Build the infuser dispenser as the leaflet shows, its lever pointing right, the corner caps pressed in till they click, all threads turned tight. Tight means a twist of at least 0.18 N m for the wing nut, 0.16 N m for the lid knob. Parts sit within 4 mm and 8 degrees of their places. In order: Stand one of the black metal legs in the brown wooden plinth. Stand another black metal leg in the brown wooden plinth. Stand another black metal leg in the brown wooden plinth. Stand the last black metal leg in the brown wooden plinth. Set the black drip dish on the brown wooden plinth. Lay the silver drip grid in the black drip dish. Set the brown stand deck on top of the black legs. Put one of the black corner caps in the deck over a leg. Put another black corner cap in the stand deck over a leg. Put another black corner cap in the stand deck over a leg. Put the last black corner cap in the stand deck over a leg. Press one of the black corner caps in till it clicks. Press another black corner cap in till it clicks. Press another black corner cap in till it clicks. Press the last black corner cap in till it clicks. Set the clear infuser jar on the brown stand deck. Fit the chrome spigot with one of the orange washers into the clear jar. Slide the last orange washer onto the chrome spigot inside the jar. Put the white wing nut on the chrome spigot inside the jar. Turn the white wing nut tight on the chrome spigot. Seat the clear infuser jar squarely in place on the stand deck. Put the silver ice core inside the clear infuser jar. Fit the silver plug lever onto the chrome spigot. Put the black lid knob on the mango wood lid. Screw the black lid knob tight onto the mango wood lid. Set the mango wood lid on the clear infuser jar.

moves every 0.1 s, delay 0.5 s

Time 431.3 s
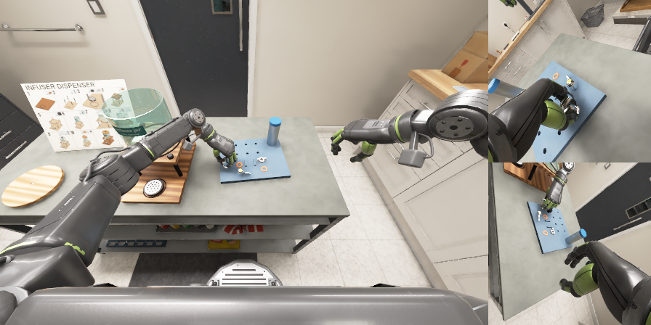C552 R570589329513598512430500571032t515523624i523570625m506571625r490540566l479539560e629547249 L477637361501600501403500525013t515467624i524440625m506440625r490459565l479461559e416582306 E500552

L499499499500498500500
L499499499500494500500
L499499498500490500500
L499499498500489500500
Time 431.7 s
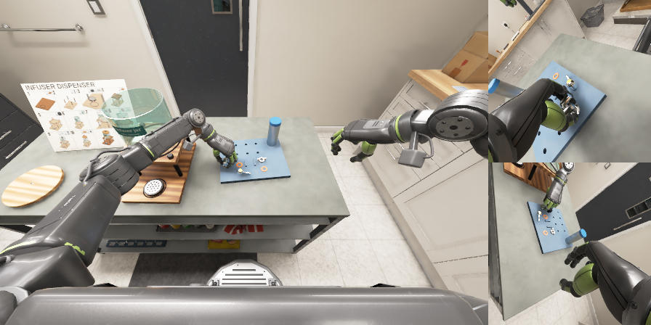C552 R570589329513598512430500571032t515523624i523570625m506571625r490540566l479539560e629547249 L477637361501600501403500525018t515470624i524437625m506436625r490459565l479461559e416582306 E500552

L499499499500489499500
L499498499500490499500
L499499499500490500500
L500499499501489500500
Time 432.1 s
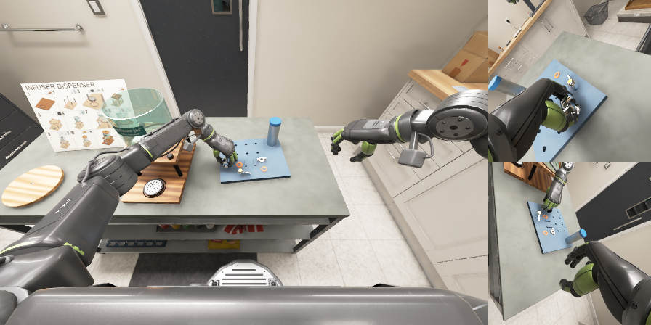C552 R570589329512598512430500571032t515523624i523570625m506571625r490540566l479539560e629547249 L477637361500600500402500517019t515470624i524436625m506436625r490459566l478461559e414582305 E500552

L499499499500492500500
L499499498500496500500
L499499499e499497501
hold
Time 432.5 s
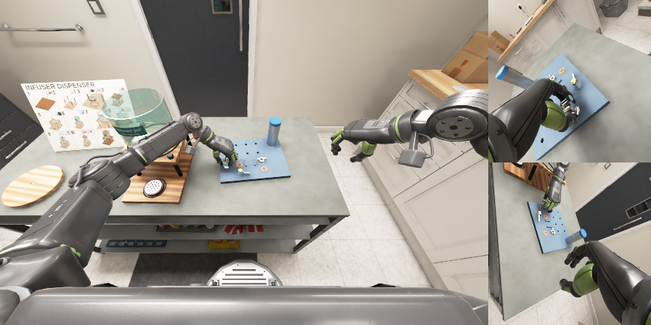C552 R570589329513598512430500571032t515523624i523570625m506571625r490540566l479539559e629547249 L477637361501600500400501502019t515470624i524436625m506436625r490459566l478461559e410583303 E500552

hold
hold
L499499499500503500500t500496500i500503500m500505500
L499499499501504500500
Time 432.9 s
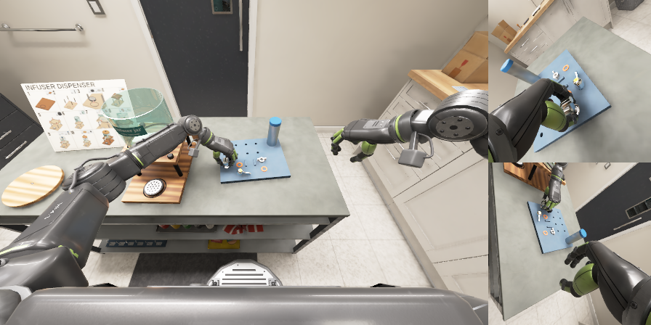C552 R570589329513598512430500571032t515523624i523570625m506571625r490540566l479539559e629547249 L478637361500600500400500494019t515470624i524436625m506436625r490459566l478461559e408583302 E500552

L499498500501503500500t500496500i500503500
Lt500497499i500501500m500502499
Lt501482494i498508498m499509496r500500498l501500498
Lt502478492i498510497m499510495r500500497
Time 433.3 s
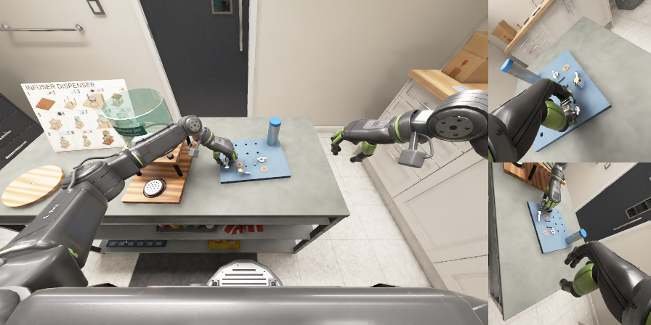C552 R570589329513598512430500571032t515523624i523570625m506571625r490540566l479539560e629547249 L477637361500600501400500497016t515468624i524437625m506438625r490459566l478461559e408583302 E500552

Lt502483494i499508497m500508496l501500497
Lt502482493i499509497m500509496r500500497
L500499499m500510496r500500497l501500498
Lt501483493i498508497m499509496l500500498
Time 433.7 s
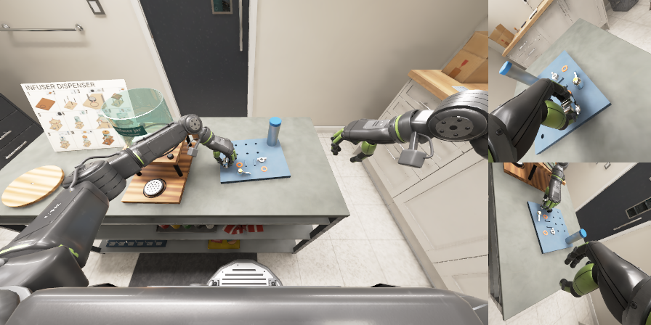C552 R570589329513598512430500571032t515523624i523570625m506571625r490540566l479539560e629547249 L477637361500600501400500498009t515465624i524440625m506441625r490459565l479461559e408583303 E500552

Lt501486494i498507497m499508496r500500497l500500498
L499496499t501487496i499507498m500507497l500500498
L499491499t501488496i499506498r500499497l500499498
L499486499t501486495i499507498m500507497l500499498
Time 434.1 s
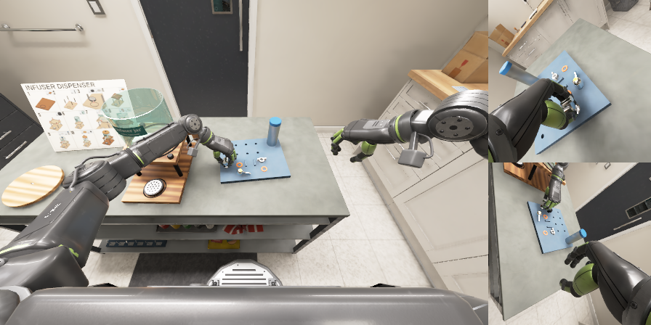C552 R570589329513598512430500571032t515523624i523570625m506571625r490540566l479539559e629547249 L477637361500600501400500498007t516463623i524440625m506441625r490459561l479461556e409583303 E500552

L500483499l500499498
L506483500500499500500t501487496i499506498r499499498
L514485502500498500500
L522491503500497500500t500488496m500506497r499499499l500499499
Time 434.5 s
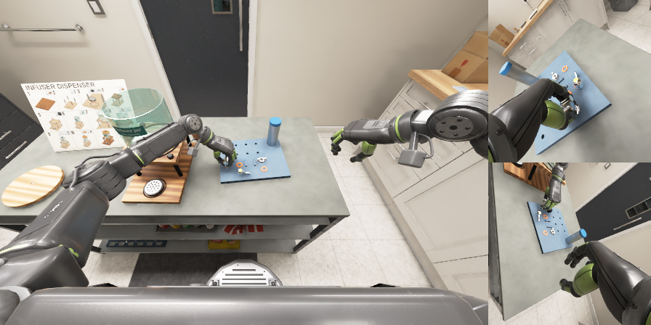C552 R570589329513598512430500571032t515523624i523570625m506571625r490540566l479539559e629547249 L477635361500600501400500498008t516464623i524440625m506441625r491459559l479460553e408582303 E500552

L527496504500496500500r500499499
L524499504500496500500t500489496
L517499502500497499500i499505498
L508499501
